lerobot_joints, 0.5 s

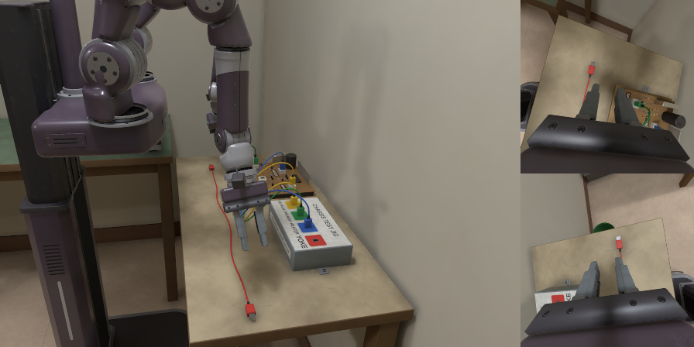R joints 15 13 73 93 -120 29 16, 319 -354 132, 14 -47 -87, -99 -3 -14, 30. L joints -9 32 46 108 -100 30 28, 330 256 136, 8 49 -87, 99 8 14, 30. Torso joints 825. Base. Camera 170 -1017 605, 21 88 -42, 98 -21 4
{"right_j1.pos": 14.8, "right_j2.pos": 13.3, "right_j3.pos": 73.5, "right_j4.pos": 92.6, "right_j5.pos": -120.4, "right_j6.pos": 29.1, "right_j7.pos": 15.5, "right_grip.pos": 32, "left_j1.pos": -9.3, "left_j2.pos": 31.6, "left_j3.pos": 46.0, "left_j4.pos": 107.9, "left_j5.pos": -100.1, "left_j6.pos": 30.1, "left_j7.pos": 27.6, "left_grip.pos": 32, "t1.pos": 824.9, "forward.pos": 0.0, "left.pos": 0.0, "turn_left.pos": 0.0}

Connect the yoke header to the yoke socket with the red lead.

{"right_j1.pos": 5.6, "right_j2.pos": 39.4, "right_j3.pos": 72.5, "right_j4.pos": 77.2, "right_j5.pos": -107.6, "right_j6.pos": 49.2, "right_j7.pos": 14.4, "right_grip.pos": 32, "left_j1.pos": -18.4, "left_j2.pos": 61.2, "left_j3.pos": 33.6, "left_j4.pos": 98.7, "left_j5.pos": -79.3, "left_j6.pos": 43.6, "left_j7.pos": 18.9, "left_grip.pos": 32, "t1.pos": 822.3, "forward.pos": -0.1, "left.pos": 0.0, "turn_left.pos": 0.0}
